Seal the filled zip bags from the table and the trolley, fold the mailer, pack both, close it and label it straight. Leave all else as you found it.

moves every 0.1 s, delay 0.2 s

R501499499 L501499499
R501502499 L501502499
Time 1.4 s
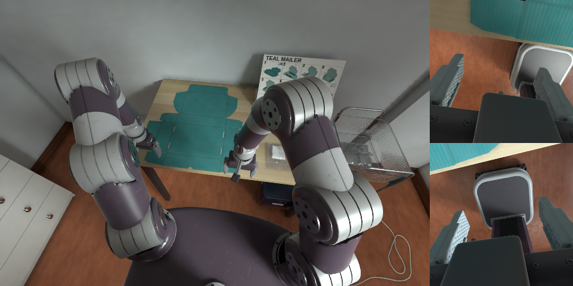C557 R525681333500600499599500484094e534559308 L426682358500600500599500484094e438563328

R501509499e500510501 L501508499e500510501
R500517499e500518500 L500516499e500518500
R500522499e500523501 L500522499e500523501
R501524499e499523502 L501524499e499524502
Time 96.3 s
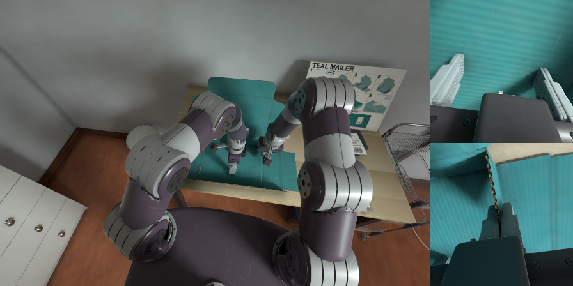C556 R556690360502598517599500487007e554569323 L521698357500600501488501401093e499582326

R499513495
R499510498 L499505499
R499507500 L499495499
L499485499
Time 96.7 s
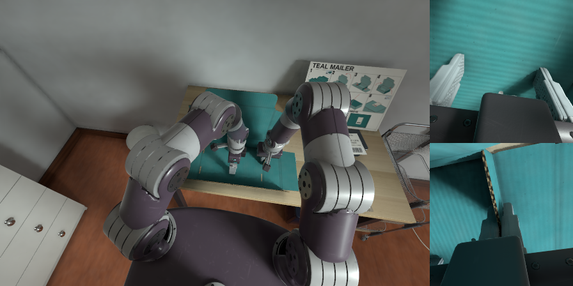C556 R556694357502598517599500487007e554572324 L521698357500600501488501401093e499583326

L500485500
hold
hold
hold
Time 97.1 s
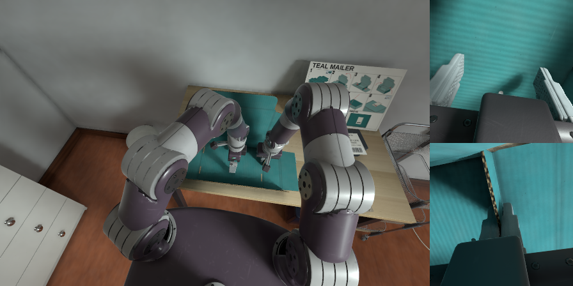C556 R556694357502599517599500487007e554572323 L520693356500600500488500401094e498579324

L494490498500500500460
L487480496500500500460
L475479494500496500460
L465482492500492500460
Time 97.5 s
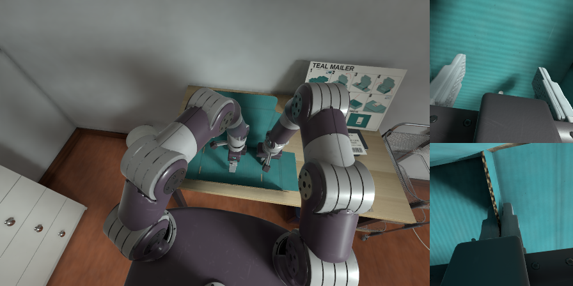C556 R556694357502599517599500487007e554572323 L519690356500600500488500401059e495575323

L460483490499490500460
L460482490499489501460
L459483489499489501469
L459483490500489501500
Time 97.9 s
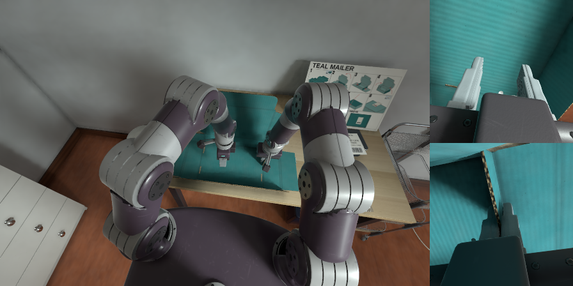C556 R556694357502599517599500487007e554572323 L504682352501600500499500400017e485565320

L459483490500490501500
R500506501 L460484488499490501500
L463491482499488501500
L466499475499487501500
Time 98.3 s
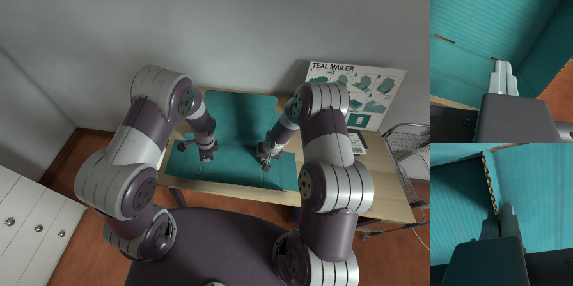C556 R556694357502599517599500487007e554572323 L487675347501600501515501401000e474556314

L468504471500487501500
L468504470500487501500
L468504470499487501500
L470506471499487501500
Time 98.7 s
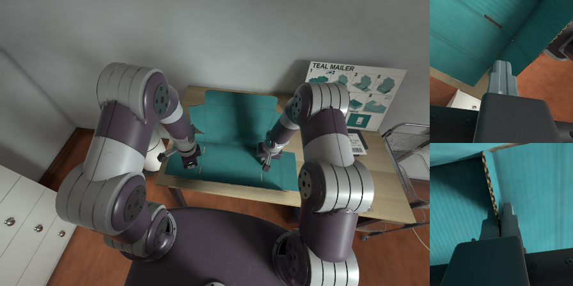C556 R556694357502599517599500487007e554572324 L472675336501600501533501406000e466553309

L481518482499490501500
L493531493499492501500
Re500505503 L499537498500494501500e502532522
Re500505504 L500535498500495500500e502532517
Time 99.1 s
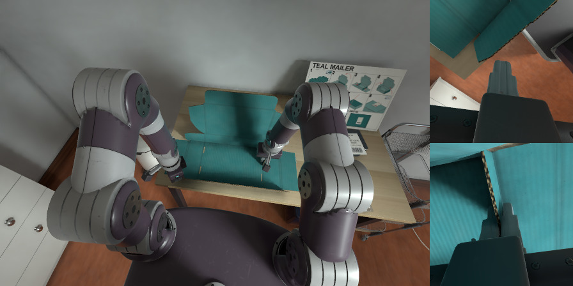C556 R556694357502599517599500487007e554572324 L462680327500600500549500413000e462557312

R500506501500500500500e500506505 L500521498500497500500e501520509
hold
hold
L500503503
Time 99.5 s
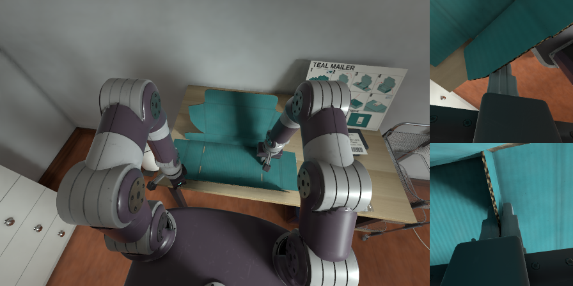C556 R556694358502599517599500487007e554571324 L462691326500600500554500416000e462565317

hold
hold
L503504517500495500500
Re500505502 L507505530500490500500e504508509
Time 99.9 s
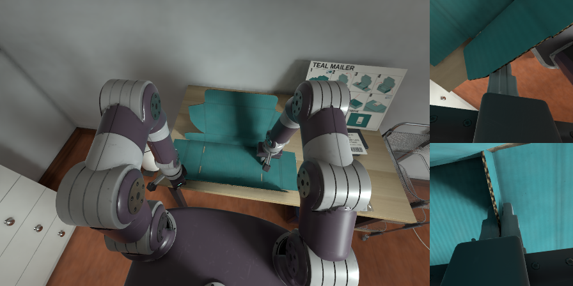C556 R556694358502599517599500487007e554571324 L462691325500600500554500416000e462565316

R499506500e500504503 L507506532499488500500e505510510
L506507529499488500500
L504502524499489500500
L504499522500489500500
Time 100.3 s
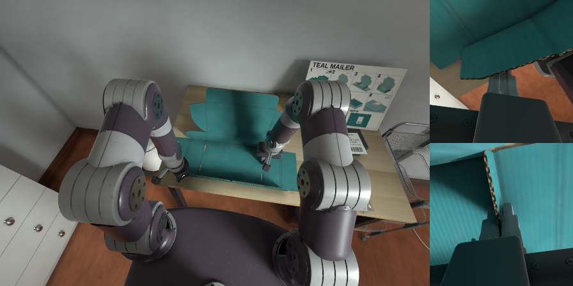C556 R556694357502598517599500486007e554571324 L464692336500600500565500424000e463568320

L507499520500487500500
L511499518500486500500
L513499517500485500500
L514500516500485500500
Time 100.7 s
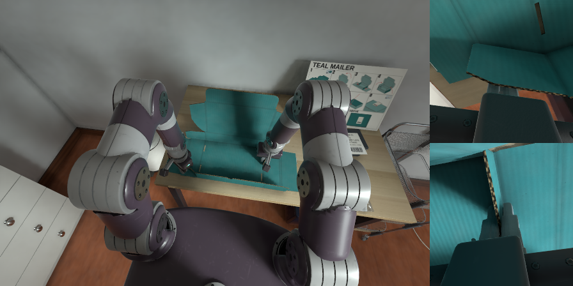C556 R556694357502598517599500486007e554571324 L467692345500600500578500438000e465569323

L517500512501485500500
L520499508501486500500
L521499506500487500500
L520500504500487500500
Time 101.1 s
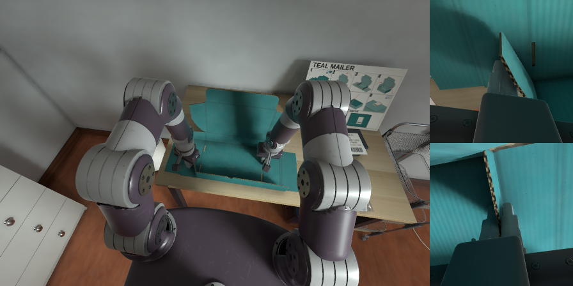C556 R556694357502598517599500486007e554571324 L474692351500600500590500457000e470571325

L518500501500487500500
L517500498500488499500
L517500497500489499500
L517500495500490500500
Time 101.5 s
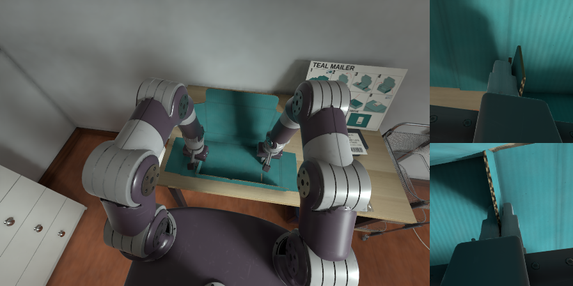C556 R556694357502598517599500486007e554571324 L482692352499600500597501475000e475572324

L520499490500493500500
L522499484
L518500480
L512500478
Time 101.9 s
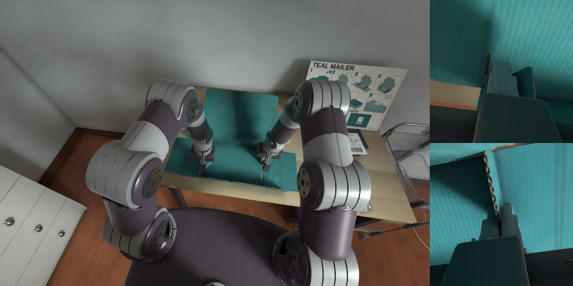C556 R556694357502598517599500486007e554571324 L490692349499600500599501488000e481571322

L508500481
L504499486
L498496504
L492492521
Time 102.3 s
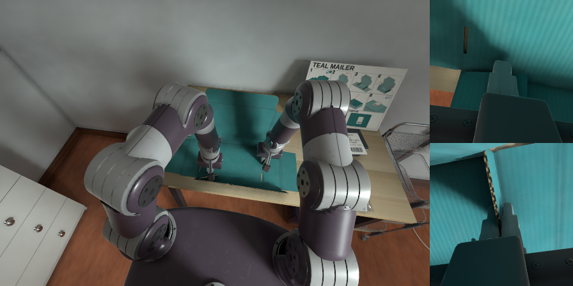C556 R556694357502598517599500486007e554571324 L496692341500600500599500488000e484570318

L488488524
L486484518
L486483515
L486481514
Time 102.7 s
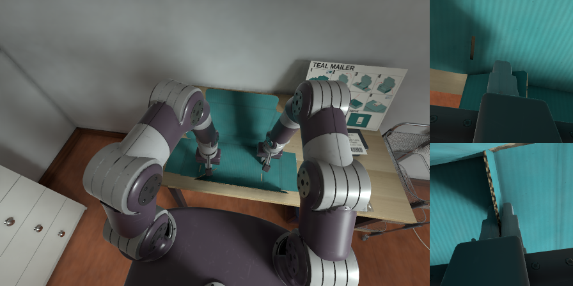C556 R556694357502598517599500486007e554571324 L492688347500600500599500488000e480568320

L487471512
L489463509
L494473505
hold
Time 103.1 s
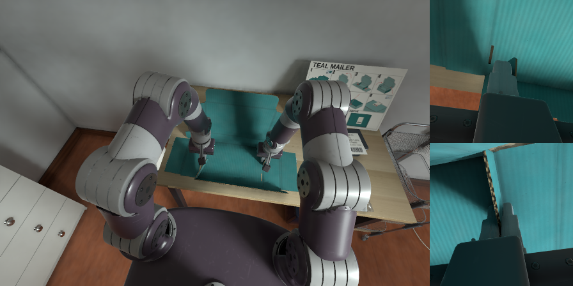C556 R556694357502598517599500486007e554571324 L486677353500600500599500488000e474560317

hold
hold
hold
hold
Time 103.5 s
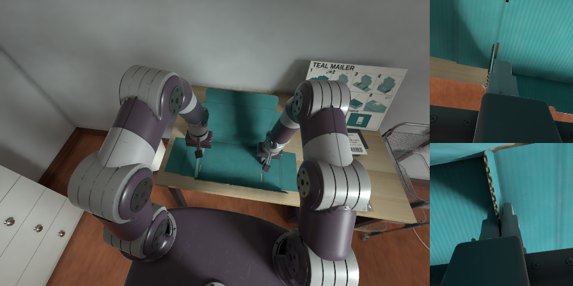C556 R556694357502598517599500486007e554571324 L485673354500600500599500488000e473559316

L499500500
hold
L497500503500500499500
L488500512502501495500
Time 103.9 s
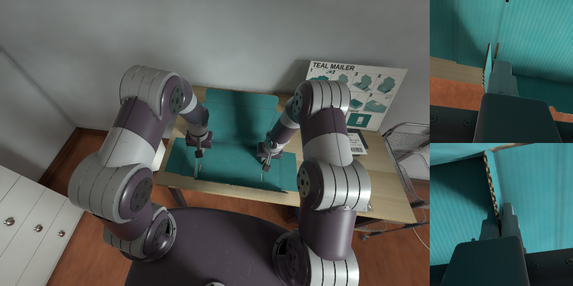C556 R556694357502598517599500486007e554571324 L485673354500600500599500488000e473559316

L478500521503501492500
L473500525503500490500
L473501526503500490500
L474501526504501491500
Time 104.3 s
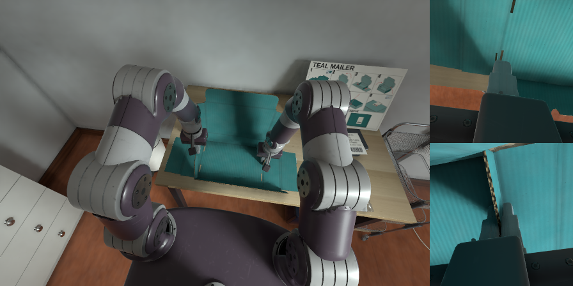C556 R556694357502598517599500486007e554571324 L478673360508600502599492487000e466560319

L475502526504501491500
L478509526503499491500
L482517526503499492500
L484520526503499492500
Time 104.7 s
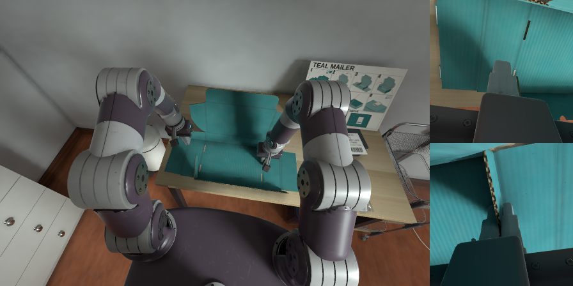C556 R556694357502598517599500486007e554571324 L467674371523597507597478485000e455566325

L484520526503499492500
L484520526503498492500
L487519525503498493500
L495516525503499494500
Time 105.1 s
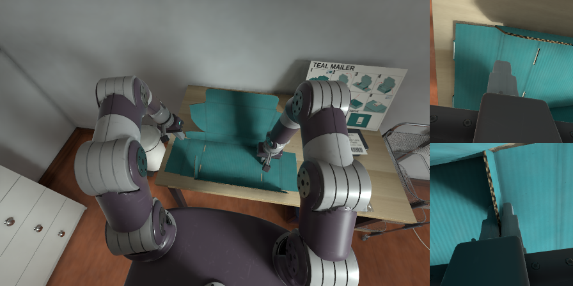C556 R556694357502598517599500486007e554571324 L460683382534593510593467486000e447579333

L504512525502499496500
L508511524501499497500
L512510522501499497500
L523506513
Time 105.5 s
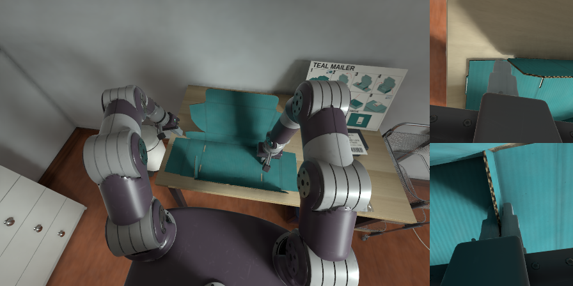C556 R556694357502598517599500486007e554571323 L458689393542590513591460486000e445590339

L530501500
L522499481503499500500
L510499464504498500500
L506499456503499502500
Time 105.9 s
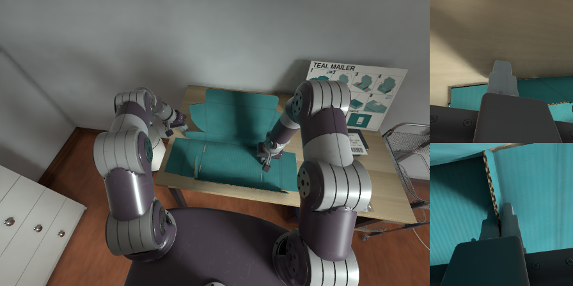C556 R556694357502598517599500486007e554571323 L467692397544589514590458486000e450591339

L511500456501500506500
L520500463500500509500
L526500471501500511500
L530500478502500510500
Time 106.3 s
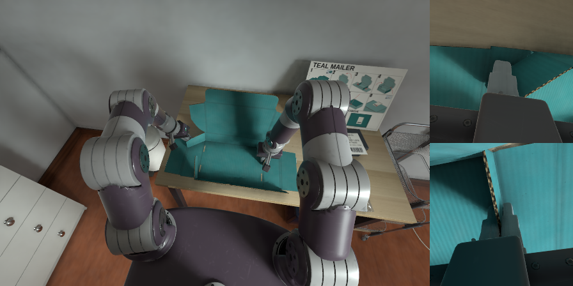C556 R556694357502599517599500486007e554571324 L472692379538590519592464486000e455581329

L532499484502500508500
L532499492502500505500
L533500498502500503500
L532500505502500501500
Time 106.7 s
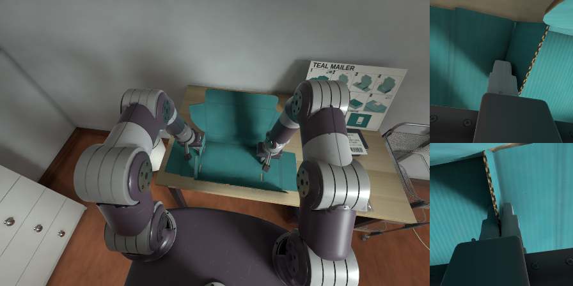C556 R556694357503599517599500486007e554571324 L484691372525594523596478486000e467577324

L530499510502500499500
L524499515
L518499517
L512499515
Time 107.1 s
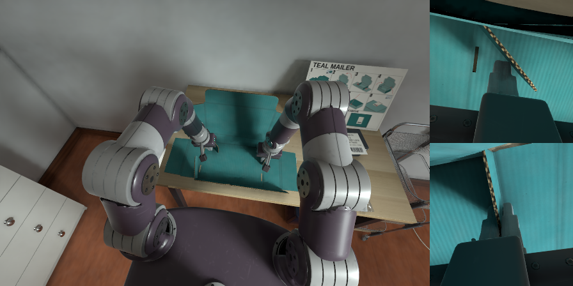C556 R556694357502599517599500486007e554571324 L497692374524594525597480486000e475578327

L506498509
L494495492500501500500
L483491478499501500500
L479486479498500500500
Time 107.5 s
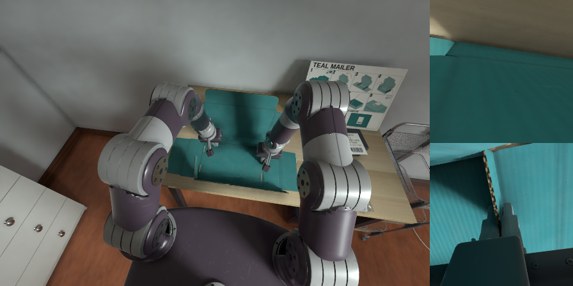C556 R556694357502599517599500486007e554571323 L501691379524594525597479485000e476578329

L480483487497500501500
L480482491496501501500
L481479493495501501500
L480468499492502501500
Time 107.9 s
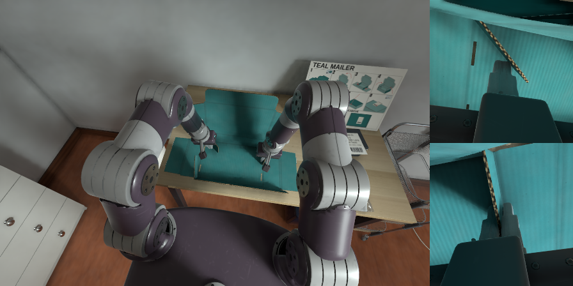C556 R556694357502599517599500486007e554571324 L493685372524595522597479485000e471570324

L481464503489502502500
L486477502492501502500
L494493500496501501500
L499499499
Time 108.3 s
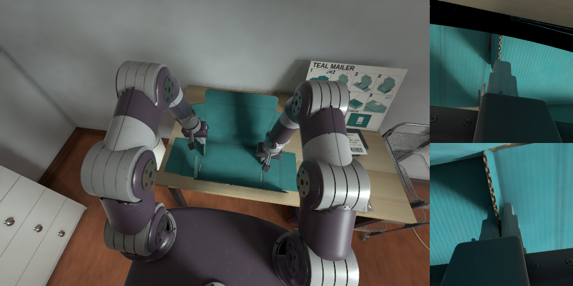C556 R556694357502599517599500486007e554571324 L485672371523597511597479485000e466560325

hold
L495500499500500501500
L477503498497500504500
L458505497494501507500
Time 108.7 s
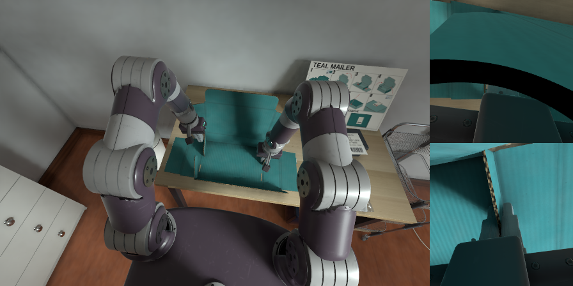C556 R556694357502599517599500486007e554571324 L484672371522597508597479485000e466560326

L450506497493501508500
L450508497494501508500
L457513498497501508500
L464516499500500507500
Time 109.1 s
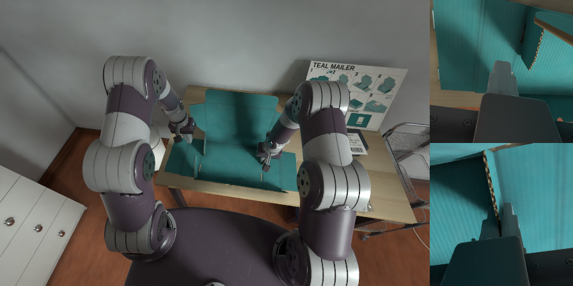C556 R556694357502599517599500486007e554571324 L466674370514599500598486485000e458562329

L466518499501500506500
L466519499501500505500
L466519499501500505500
L470520499501500505500
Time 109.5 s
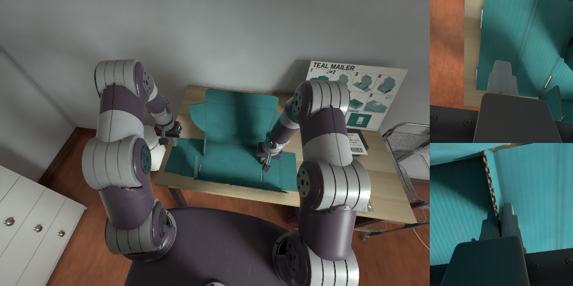C556 R556694357502599517599500486007e554571324 L450681370505600499599495485000e451567332

L483526499
L495531499
L500523499
L501513499
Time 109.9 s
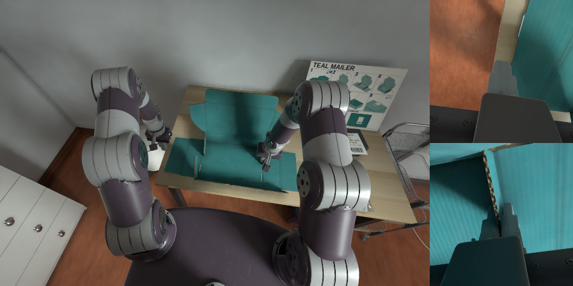C556 R556694357502599517599500486007e554571324 L440692369501600499599499485000e447576336

L500508499
L500507499
L500505499
hold
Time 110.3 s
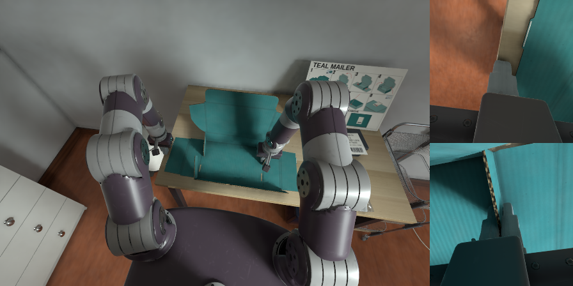C556 R556694357502599517599500486007e554571324 L440698369500600500599499485000e447579338

hold
R500505499 L504502498
R500506499 L507500498
L509500497
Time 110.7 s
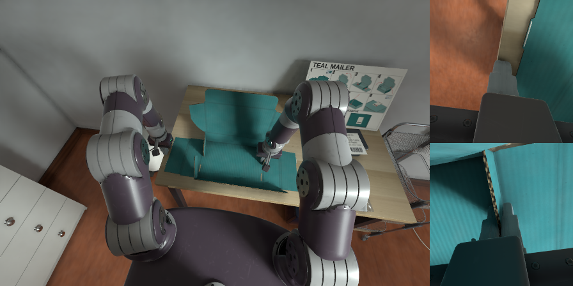C556 R556694357502599517599500486007e554571324 L441698370500600500599500485000e447579338

L509500498
L508500499
L506500499500500500500
L506501499
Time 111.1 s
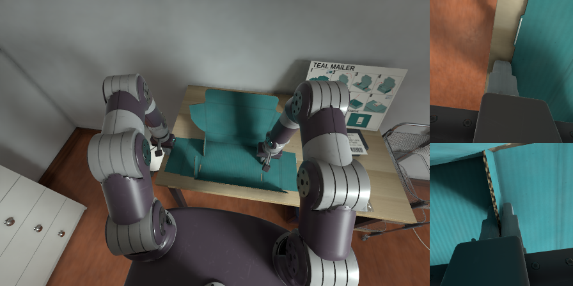C556 R556694357502598517599500486007e554571324 L444698369500600500599500485000e449579338

L505501499500500498500
L505499499499500493500
L506495498500500487500
L506493498501499483500
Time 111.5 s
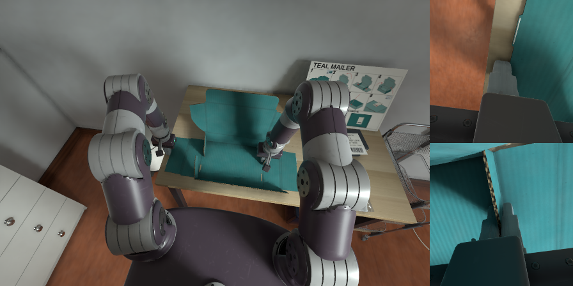C556 R556694357502598517599500486007e555571324 L444698369503600500599497485000e449579338

L506492499501499481500
L506493499501499480500
L507493499502498480500
L508493498502498480500
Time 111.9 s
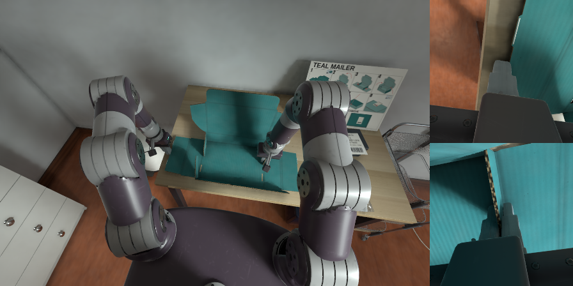C556 R557694357502598517599500485007e555572324 L445695369528596501595473486000e440580335

L509492498502498480500
L514488497503497482500
L520484496503497486500
L523482495502498492500
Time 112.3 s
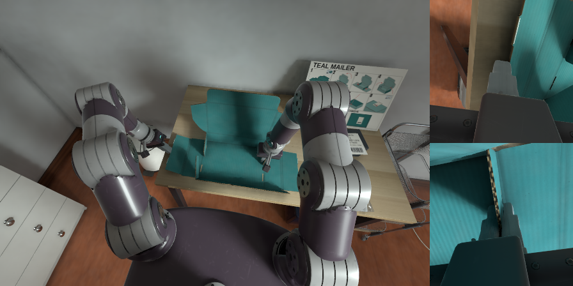C556 R557695357503599517599500485008e555572324 L448691368552585507585449487000e432582333

L520481496500499496500
L518482497
L517484498500500498500
L511490498500500498500
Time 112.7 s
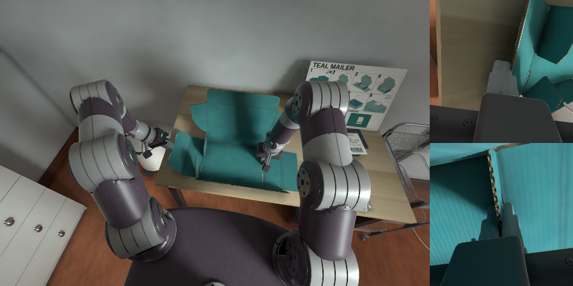C556 R556695357503599517599500485008e554572324 L455684367558581508581443488000e435577331

hold
hold
hold
L505499498498501498540
L511497497496502496540
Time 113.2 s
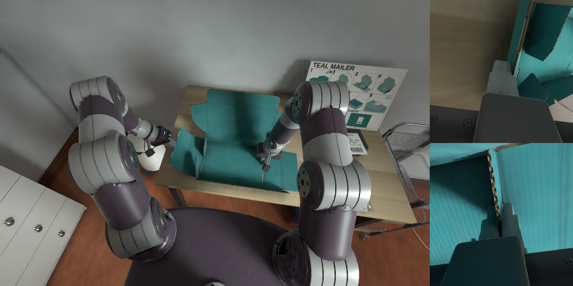C556 R556695357503599517599500485008e554572324 L458681367560580508580442488000e436575330

L526496495496503495540
L539496494496503494530
L544497492495504495500
L546500492495504498500
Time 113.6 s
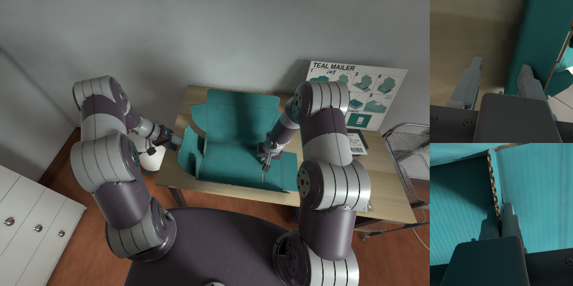C556 R556695357503599517599500485008e555572324 L465680366564577502576437489063e440576332

L546500492495504501500
L543499492496504503500
L531500495499503508500
L517503497501501514500
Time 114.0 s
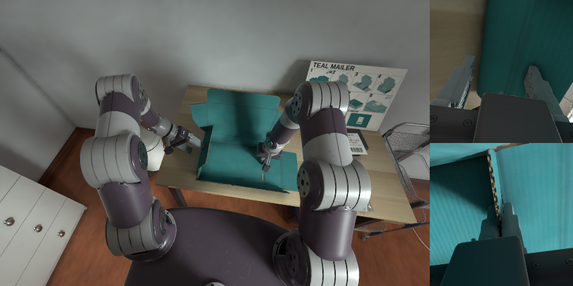C556 R556695357502598517599500485009e555572324 L484679362565576492575434489068e453575334

R499505498 L509504498502500517500
L506505498503500517500
R498502498 L504506499502500514500
R498500498 L503507499501500510500
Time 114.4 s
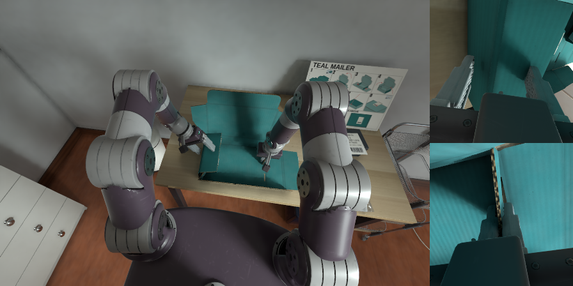C556 R556695357503599517599500485009e554572324 L491680362549587492586450487069e463570332

L501506499
R498500498
hold
hold
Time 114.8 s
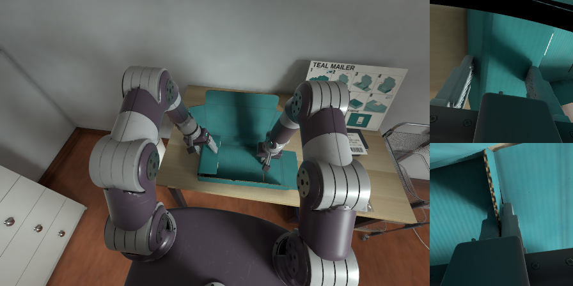C556 R556695357502599517599500485007e554571324 L492682361539592494591460487070e466569331

R499498499500499500540
R499495499500499500540
R499487499500499500540
R499480498500499500515
